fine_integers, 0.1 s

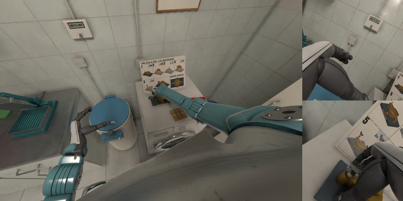R 580 -306 57, 4 -1 -100, 98 -19 4, 55, tips 15 -1 124, 15 94 125, 6 44 74. L 388 79 334, 54 -77 -33, -84 -54 -12, 96, tips 15 12 123, 21 -106 124, 4 -106 125. Base. Camera 86 -33 725, 56 -27 -78, -44 -90 0
57989,-30612,5745,23979,19856,354,5457,1544,-103,12449,1514,9351,12489,624,4357,7386,38830,7925,33410,19164,-11534,14549,9600,1514,1195,12311,2123,-10562,12425,406,-10615,12531,0,0,0

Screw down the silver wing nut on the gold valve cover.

56869,-30174,6445,23978,19847,366,5465,1551,-108,12445,1520,9355,12491,626,4364,7375,38805,7917,33418,19164,-11536,14551,9600,1514,1192,12312,2123,-10561,12426,406,-10614,12531,-25,-7,-1
